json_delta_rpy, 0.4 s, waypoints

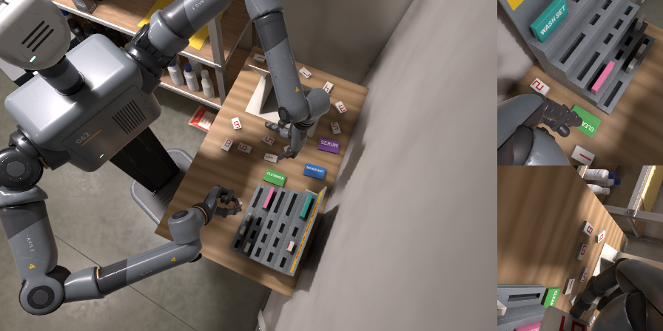R 457 105 182, 60 58 -55, -80 51 -33, 13, tips 17 26 123, 25 66 124, 6 45 63, -14 43 56. L 414 337 235, -64 -19 -74, -77 16 62, 96, tips 17 13 122, 29 -106 123, 6 -107 125, -18 -107 121. Base. Camera 614 0 1145, -21 22 -95, 72 69 0

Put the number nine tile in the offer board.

{"right": {"position": {"x": 81.8, "y": -24.8, "z": 25.8}, "rotation": {"roll": 20.3, "pitch": -1.7, "yaw": -13.6}, "grip": 0.00, "thumb": {"thumb_x": 3.0, "thumb_y": 16.4, "thumb_z": -4.2}, "index": {"index_x": -0.9, "index_y": -15.0, "index_z": -4.8}, "middle": {"middle_x": 0.0, "middle_y": -0.4, "middle_z": 0.2}, "ring": {"ring_x": 0.2, "ring_y": 0.1, "ring_z": 0.0}}, "left": {"position": {"x": 0.0, "y": 0.3, "z": -0.1}}, "base": {"forward": 0.1, "left": 0.0, "turn_left": 0.0}}
